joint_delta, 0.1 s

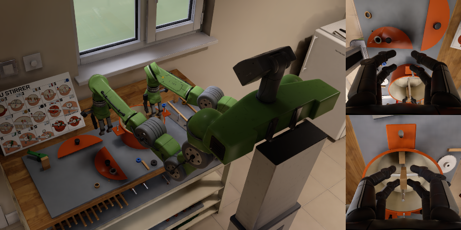R joints -23 52 29 18 136 125 -21, 645 43 137, -1 0 -100, -100 0 1, 29, tips 18 -23 147, 18 23 147, -18 14 148, -18 -13 148. L joints 16 28 70 13 122 145 -73, 604 342 201, 0 0 -100, 100 1 0, 31, tips 18 23 146, 18 -23 147, -18 -23 147, -18 23 147. Torso joints 699. Base. Camera -546 833 1367, 60 -46 -65, -56 -82 7

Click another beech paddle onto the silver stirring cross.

R501492507504501500499500t500500500i500500500m500486495r500513495 L500500500500500500500501i500500499m500500500r500500501 B500500500
